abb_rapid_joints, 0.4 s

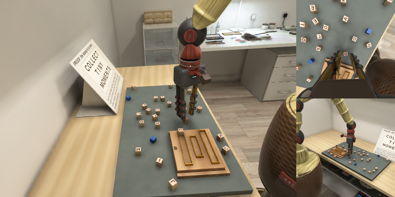R joints 40 7 35 106 0 32 46, 385 -299 75, -1 0 -100, -100 -6 1, 32. Torso joints 172. Camera 703 157 472, -30 -80 -53, -93 38 -5
MoveAbsJ [40.2,7.0,35.2,105.9,0.0,32.1,46.5], vmax, fine, tool0;
g_MoveTo 31.9;
Set_torso [172.3];

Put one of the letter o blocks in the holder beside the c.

MoveAbsJ [40.4,7.3,35.6,105.8,0.6,31.3,46.8], vmax, fine, tool0;
